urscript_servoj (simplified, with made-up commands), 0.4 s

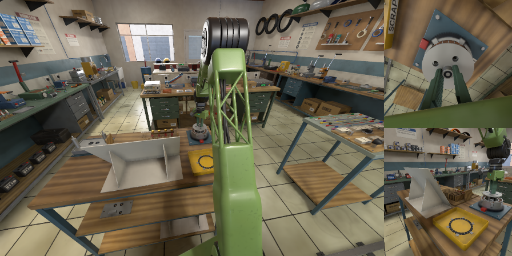R joints 16 30 104 0 46 -139, 783 -208 103, 0 0 -100, 84 54 0, 21. Torso joints 540. Base. Head -22 32. Camera 23 161 623, 78 -31 -54, -37 -93 0
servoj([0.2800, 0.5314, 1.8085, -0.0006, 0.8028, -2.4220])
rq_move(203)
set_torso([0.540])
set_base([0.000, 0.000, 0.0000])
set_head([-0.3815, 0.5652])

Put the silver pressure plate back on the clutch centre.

servoj([0.2790, 0.5453, 1.8199, -0.0006, 0.7773, -2.4207])
rq_move(231)
